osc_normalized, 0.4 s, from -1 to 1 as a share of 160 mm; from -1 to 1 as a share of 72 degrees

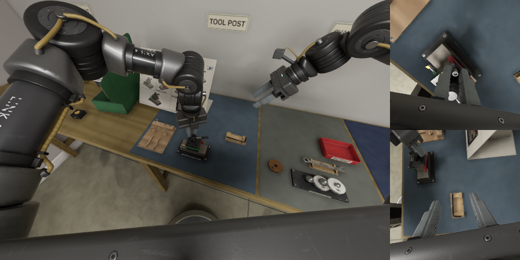R 506 -269 244, 17 55 -82, 96 -29 0, 50. L 472 -18 102, -1 1 -100, 22 -97 -1, 15. Base. Head -4 51. Camera 126 -6 558, 62 -5 -78, -8 -100 0

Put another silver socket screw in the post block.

[0.000, 0.000, 0.000, 0.000, 0.000, 0.000, 0.09, 0.207, 0.227, 0.099, -0.007, 0.002, 0.076, 0.65, 0.000, 0.000, 0.000, 0.000, 0.000]
